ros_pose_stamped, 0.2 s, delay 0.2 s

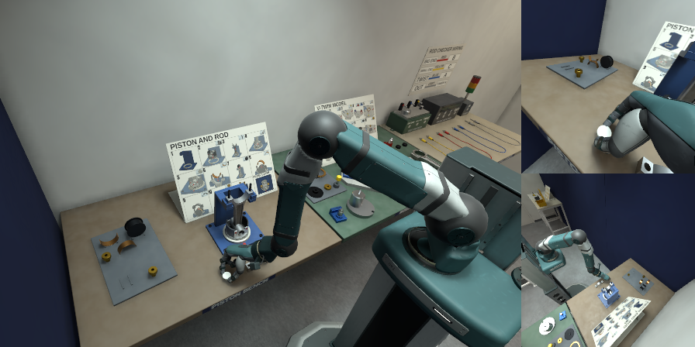R 421 -338 21, 43 9 -90, 23 -97 1, 11, tips 15 28 124, 15 64 125, 7 44 65. Base. Camera 690 140 856, -47 -64 -61, -85 52 10
pose: {position: {x: 0.4210, y: -0.3385, z: 0.0212}, orientation: {x: -0.968, y: -0.111, z: -0.223, w: 0.023}}
gripper: {position: 0.0107}
thumb: {thumb_x: 0.0155, thumb_y: 0.0282, thumb_z: 0.1239}
index: {index_x: 0.0151, index_y: 0.0636, index_z: 0.1252}
middle: {middle_x: 0.0067, middle_y: 0.0443, middle_z: 0.0649}
base: {forward: 0.0000, left: 0.0000, turn_left: 0.000}

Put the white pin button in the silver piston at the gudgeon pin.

pose: {position: {x: 0.4057, y: -0.3420, z: 0.0562}, orientation: {x: -0.970, y: -0.163, z: -0.183, w: -0.006}}
gripper: {position: 0.0000}
thumb: {thumb_x: 0.0174, thumb_y: 0.0467, thumb_z: 0.1182}
index: {index_x: 0.0183, index_y: 0.0455, index_z: 0.1188}
middle: {middle_x: 0.0067, middle_y: 0.0443, middle_z: 0.0632}
base: {forward: 0.0001, left: 0.0000, turn_left: 0.000}
